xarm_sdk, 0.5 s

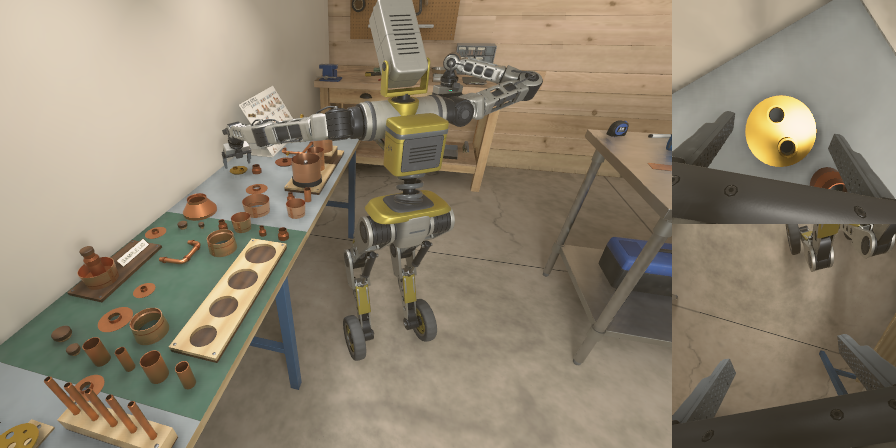R 262 -308 278, 0 0 -100, 0 100 0, 110. L 579 578 46, 41 10 -91, 24 -97 0, 101. Base. Camera -1003 527 720, 79 -22 -57, -28 -96 -2
right.set_servo_cartesian([262.1, -307.7, 277.6, 180.0, 0.0, 179.9])
right.set_gripper_position(850)
left.set_servo_cartesian([579.2, 577.9, 46.2, 179.8, -25.0, 13.8])
left.set_gripper_position(782)
base.move(0.0, 0.0, 0.0)

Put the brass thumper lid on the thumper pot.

right.set_servo_cartesian([261.9, -307.7, 277.6, 180.0, 0.0, 179.9])
left.set_servo_cartesian([579.8, 578.4, 25.8, 180.0, -25.0, 13.7])
base.move(-0.2, 0.0, 0.0)
